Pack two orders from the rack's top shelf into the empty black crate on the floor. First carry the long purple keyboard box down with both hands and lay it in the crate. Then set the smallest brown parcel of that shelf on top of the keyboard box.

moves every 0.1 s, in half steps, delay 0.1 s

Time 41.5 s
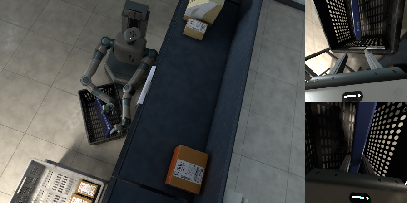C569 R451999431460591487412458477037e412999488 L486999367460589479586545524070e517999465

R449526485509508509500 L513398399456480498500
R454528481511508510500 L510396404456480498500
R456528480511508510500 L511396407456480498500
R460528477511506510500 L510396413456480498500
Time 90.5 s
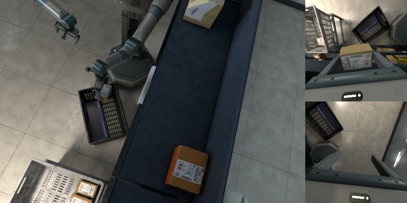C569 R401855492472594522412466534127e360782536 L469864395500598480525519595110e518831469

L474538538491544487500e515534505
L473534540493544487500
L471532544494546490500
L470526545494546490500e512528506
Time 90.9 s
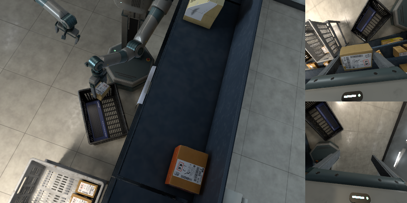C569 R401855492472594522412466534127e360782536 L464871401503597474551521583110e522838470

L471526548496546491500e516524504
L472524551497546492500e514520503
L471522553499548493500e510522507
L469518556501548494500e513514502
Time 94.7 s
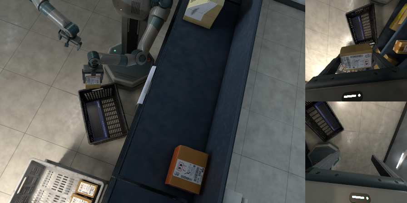C569 R401876492472594522412466534127e360802536 L446901430489597480598514516110e530865469

R502550501e501554498 L504550502e497550501
R504548502e501554498 L502548501e497548501
R501546503e501552498 L502546501e498548499
R503550504e501556498 L501548503e498550499
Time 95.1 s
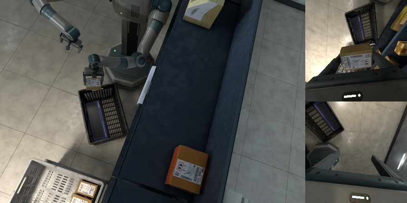C569 R401886492472594522412466534127e360811536 L446910430489597480598514516110e530874469

R503552504e501558498 L503552504e497554501
R504552502e501556498 L504550502e497552501
R502552501e501556498 L504552502e497552501
R502550501e501556498 L502550501e497550501
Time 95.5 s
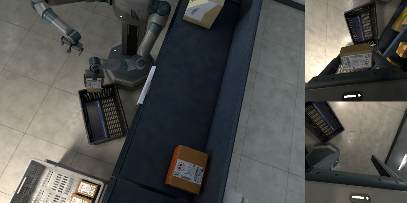C569 R401895492472594522412466534127e360821536 L446920430489597480598514516110e530883469

R504550502e501554498 L502550501e497550501
R504548502e501554498 L502548501e497550501
R504552502e501554498 L504550502e497552501
R504550502e501556498 L504550502e497552501
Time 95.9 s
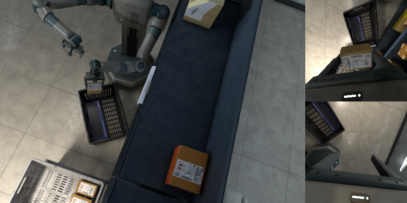C569 R401904492472594522412466534127e360830536 L446929429489597480598514516110e530892469

R502554501e501556498 L503552504e497552501
R502550501e501556498 L501550503e498550499
R502552501e501556498 L501552503e498552499
R504552502e501558498 L502552501e497554501
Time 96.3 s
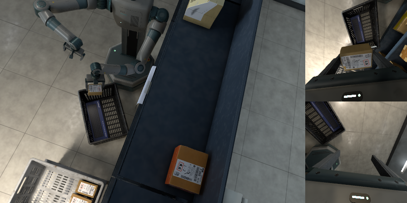C569 R401913492472594522412466534127e360839536 L446938430489597480598514516110e530902469

R504554502e501558498 L504554502e497556501
R504554502e501558498 L504552502e497556501
R502554501e501558498 L504552502e497554501
R501552503e501556498 L502550501e497552501
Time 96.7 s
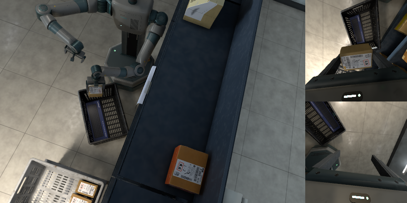C569 R401923492472594522412466534127e360849536 L446948430489597480598514516110e530911469

R501554503e501558498 L502552501e497552501
R503552504e501556498 L502552501e497552501
R504552502e501556498 L502552501e498552499
R504552502e501556498 L504552502e498554499
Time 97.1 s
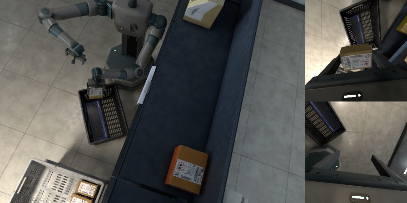C569 R401932492472594522412466534127e360858536 L446957430489597480598514516110e530921469

R502552501e501558498 L504552502e498554499
R502554501e501560498 L502552501e497556501
R502554501e501560498 L501554503e497556501
R502552501e501558498 L501552503e497554501
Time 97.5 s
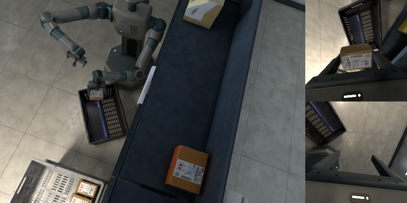C569 R401942492472594522412466534127e360868536 L447967430489597480598514516110e530930469

R502546501e501554498 L501546503e498550499
R504538502e500548500 L502538501e496544498
R504530502e500540500 L502530501e496536498
R504522502e501530498 L502522501e498526499
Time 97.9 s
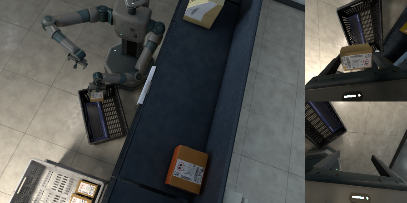C569 R401950492472594522412466534127e360877536 L446975430489597480598514516110e530939469

R502514501 L504512502e497516501
L504506502
hold
hold
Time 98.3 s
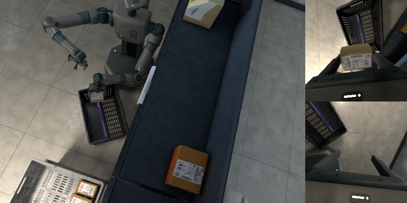C569 R401954492472594522412466534127e360881536 L446978430489597480598514516110e529943469

hold
hold
R504504502 L502502501
R503510504e501514498 L502508501e498508499
R501518503e500522500 L502516501e498518499
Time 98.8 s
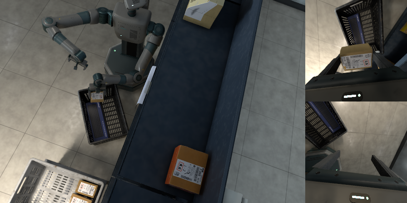C569 R402954492472594522412466534127e360881536 L446979430489597480598514516110e529943469

R502524501e500530500 L502524501e498526499
R502530501e501536498 L502530501e497534501
R502538501e501544498 L502538501e497540501
R502548501e501552498 L502548501e499548502
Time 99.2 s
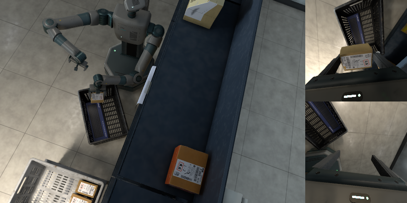C569 R401959492472594522412466534127e360885536 L446984430489597480598514516110e529947469

R502556501e499558497 L502556501e499554502
R502562501e499560497 L502562501e501558503
R504560502e499560497 L502560501e499558502
R504560502e501560498 L501558503e499558502
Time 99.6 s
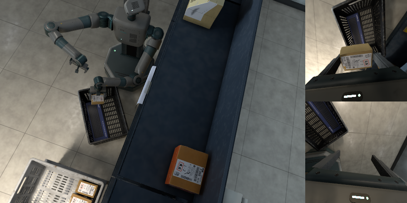C569 R401969492472594522412466534127e360894536 L446994430489597480598514516110e529956469

R502558501e501560498 L501556503e499558502
R502556501e501560498 L501554503e499556502
R502552501e500558500 L502552501e499554502
R502550501e500556500 L502550501e499552502
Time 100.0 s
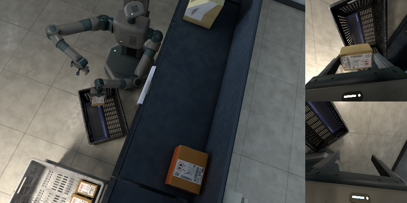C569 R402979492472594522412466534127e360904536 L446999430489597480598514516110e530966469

R502548501e500552500 L502548501e500552500
R502550501e500554500 L502550501e498552499
R502552501e501556498 L502552501e498554499
R502556501e501560498 L502554501e499556502
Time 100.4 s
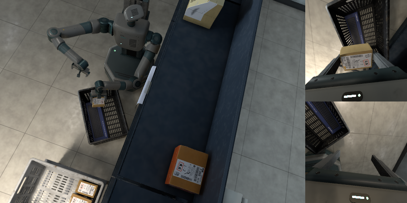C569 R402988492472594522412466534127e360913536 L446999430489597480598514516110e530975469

R502552501e501558498 L502552501e499554502
R502550501e500554500 L502548501e499552502
R502550501e500554500 L502550501e499552502
R501550503e500554500 L502550501e499552502
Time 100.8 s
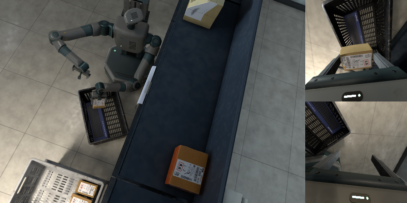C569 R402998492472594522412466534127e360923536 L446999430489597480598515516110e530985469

R501550503e500554500 L501550503e499552502
R502548501e501554498 L501548503e500550500
R502548501e501552498 L501548503e498550499
R502552501e501554498 L502550501e500552500
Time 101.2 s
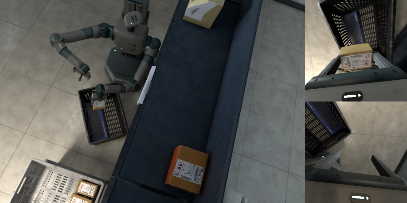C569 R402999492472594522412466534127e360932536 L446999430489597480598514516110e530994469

R502550501e501554498 L502550501e499554502
R502550501e501554498 L502548501e497552501
R502550501e501556498 L502548501e497552501
R502552501e501556498 L500550500e499552502
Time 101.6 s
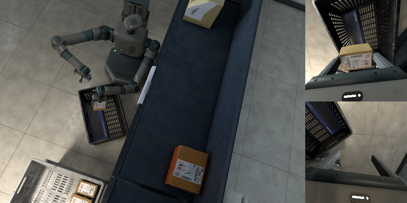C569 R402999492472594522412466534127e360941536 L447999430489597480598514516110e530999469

R502550501e500554500 L500550500e500552500
R502550501e500554500 L502550501e500552500
R502548501e500554500 L502550501e500554500
R502552501e501558498 L502552501e499556502
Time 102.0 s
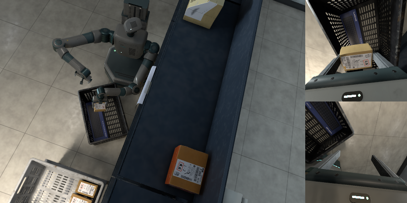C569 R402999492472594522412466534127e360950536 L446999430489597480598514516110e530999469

R502552501e500556500 L502550501e497554501
R502552501e500556500 L502550501e499554502
R500550500e500556500 L502550501e500552500
R500552500e500556500 L500552500e500554500
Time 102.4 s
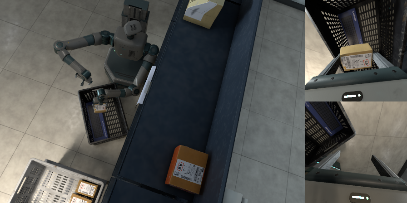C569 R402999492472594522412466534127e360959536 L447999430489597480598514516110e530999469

R500554500e500558500 L500554500e500556500
R502556501e501558498 L500554500e499556502
R502550501e501556498 L502550501e499554502
R502546501e500552500 L502546501e500550500
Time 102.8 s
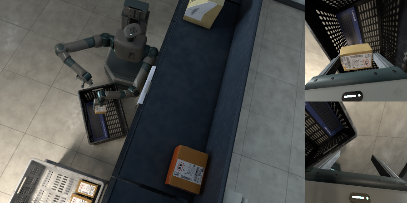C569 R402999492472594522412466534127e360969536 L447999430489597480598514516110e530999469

R502540501e500550500 L502540501e498548499
R502534501e500544500 L502532501e496542498
R502526501e500534500 L500524500e498532499
R502516501e500522500 L500516500e498520499
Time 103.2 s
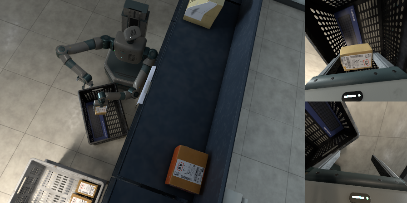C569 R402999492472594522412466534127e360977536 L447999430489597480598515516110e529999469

hold
hold
hold
L497510505497508496500
L495522509497514492500
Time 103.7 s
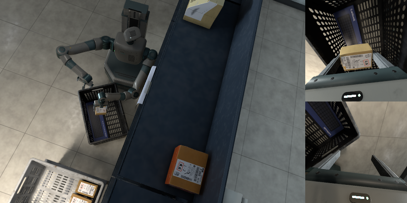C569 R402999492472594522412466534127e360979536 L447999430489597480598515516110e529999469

R500500500 L489530512498520490500
L487534513498522490500
L484536514497526492500
L483540516497528492500
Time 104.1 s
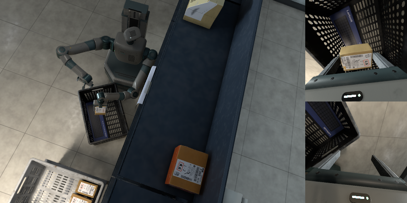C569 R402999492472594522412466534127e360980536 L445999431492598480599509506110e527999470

L481544515496530494500
L478546516496532494500
L476550517496536494500
L473552518498538495500
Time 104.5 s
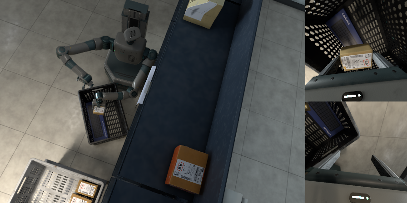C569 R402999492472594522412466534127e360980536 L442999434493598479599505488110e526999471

L470556519497542496500
L470558519499542497500
L470558519498542499500
L470558519498540499500
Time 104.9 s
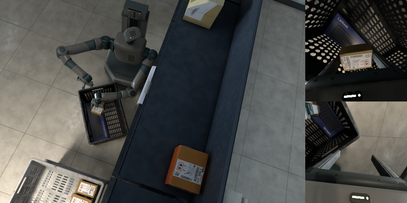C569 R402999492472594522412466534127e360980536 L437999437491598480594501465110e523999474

L471558517498540499500
L474560516498538499500
L475562514500534500500
L478566513500532500500
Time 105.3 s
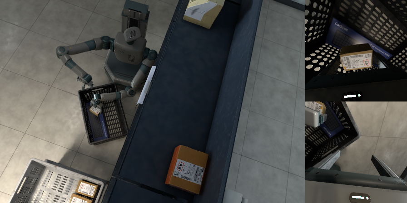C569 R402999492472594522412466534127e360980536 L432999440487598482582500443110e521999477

L480568512500528500500
L483570512500524500500
L487566509499516502500
L493562505497512501500e481512520
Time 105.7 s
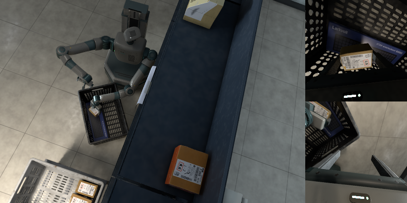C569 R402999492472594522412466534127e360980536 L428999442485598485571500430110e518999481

L496556504e482508518
L496548503500504500500
L499540502
L500534500
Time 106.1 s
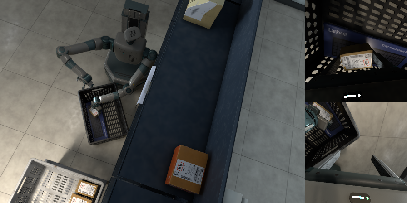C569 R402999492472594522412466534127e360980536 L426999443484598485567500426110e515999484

L500528500
L500522500
hold
L502504501
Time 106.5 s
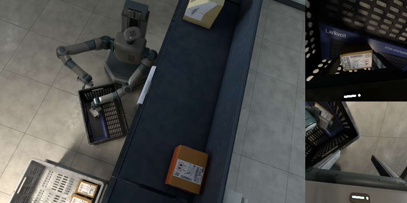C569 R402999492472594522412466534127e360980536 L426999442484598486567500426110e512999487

hold
hold
L502500501500500500518
hold
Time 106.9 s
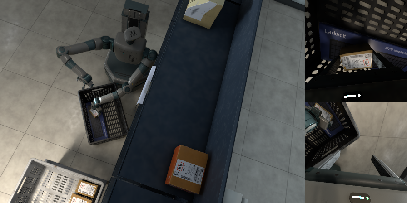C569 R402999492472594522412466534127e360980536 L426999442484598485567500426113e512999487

hold
hold
L502486501
L506466505
L510442507
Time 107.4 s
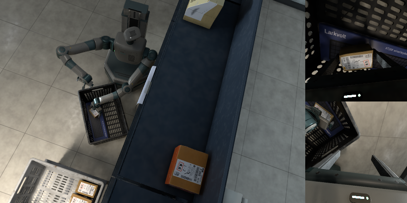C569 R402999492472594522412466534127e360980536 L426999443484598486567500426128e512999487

L514420512
L512398513
L511380510
L508368506e522458457
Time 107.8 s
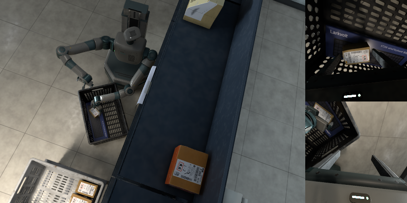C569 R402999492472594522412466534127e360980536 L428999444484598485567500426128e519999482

L504362504
L504362502
L501368503
L502382501
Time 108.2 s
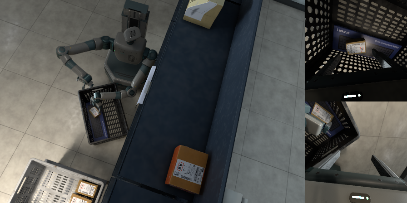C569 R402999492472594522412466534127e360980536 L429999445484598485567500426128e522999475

L502400501
L501426503
L502458501
hold
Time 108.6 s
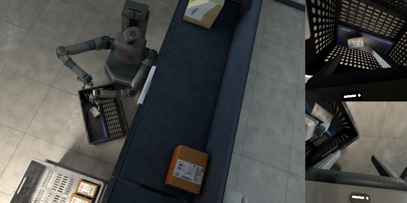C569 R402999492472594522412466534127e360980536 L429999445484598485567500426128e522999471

hold
hold
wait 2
L497498501
hold
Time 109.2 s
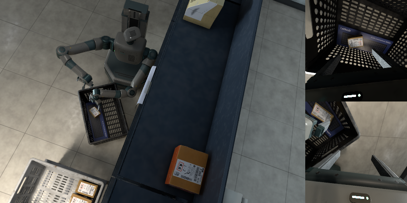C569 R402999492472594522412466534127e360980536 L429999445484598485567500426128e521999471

L498498499
hold
hold
hold
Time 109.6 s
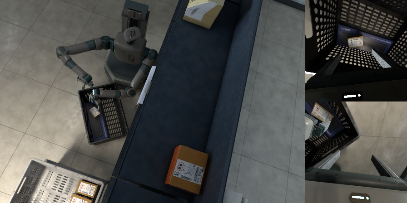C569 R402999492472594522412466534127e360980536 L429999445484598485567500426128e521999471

hold
hold
hold
hold
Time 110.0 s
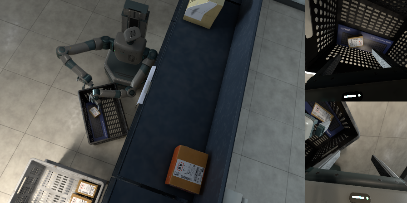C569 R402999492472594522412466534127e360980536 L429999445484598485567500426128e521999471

done
